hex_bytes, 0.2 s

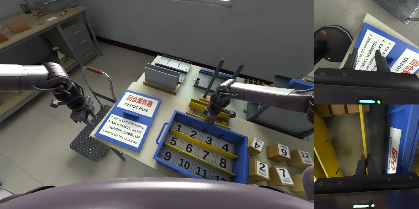R 304 684 367, 0 100 0, -42 0 -91, 3. L -324 550 303, 0 100 0, 0 0 100, 40. Base. Head 0 54. Camera 1513, 0 81 58, 100 0 0

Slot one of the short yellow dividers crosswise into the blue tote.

7FE7FD7BF800800800FFF800800800800800800A3A800800800800800
